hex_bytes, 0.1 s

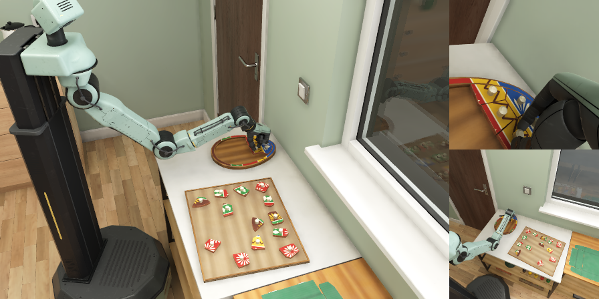R 130 1233 1656, 0 100 0, 77 0 64, 4, tips 20 39 148, 21 70 150, 8 54 75, -13 51 67. Base. Camera 2025, -1 60 80, 100 2 0

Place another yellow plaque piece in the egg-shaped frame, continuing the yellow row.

800800800800800800F127FE7EC8017FA8117FF800800800800800800800800800
